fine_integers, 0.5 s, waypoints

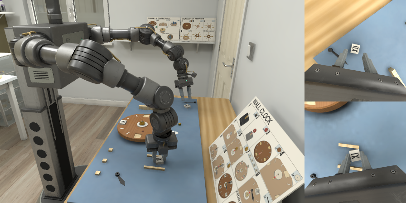R 596 -337 32, -8 23 -97, 95 31 0, 29. L 708 211 71, 22 -26 -94, -76 -65 0, 46. Camera 655 -991 566, -12 91 -40, 99 13 0
59601,-33680,3169,-17182,-23769,-2064,2926,70825,21090,7140,26842,-12386,4691,4567

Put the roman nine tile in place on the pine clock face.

59498,-33474,4744,-17180,-23770,-2066,0,70848,21076,7136,26841,-12386,4688,4567
